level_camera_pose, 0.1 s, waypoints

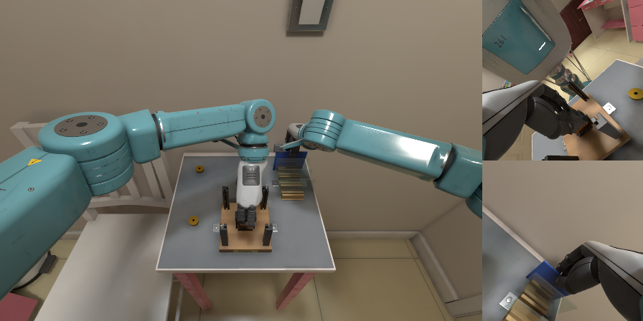R 150 468 452, 0 100 8, 0 -8 100, 0, tips 15 40 124, 23 53 125, 6 53 125. L 12 463 256, 0 100 0, -1 0 100, 20, tips 15 -30 124, 24 -65 125, 7 -65 125. Base. Head 0 48. Camera 556, 0 74 67, 100 0 0
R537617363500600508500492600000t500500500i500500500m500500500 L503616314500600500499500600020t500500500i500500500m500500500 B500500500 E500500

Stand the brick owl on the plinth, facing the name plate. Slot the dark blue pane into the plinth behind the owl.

Rt502518493i499492497m499492496 L503618314500600500499500600005t502482494i499510497m499509497 E501500
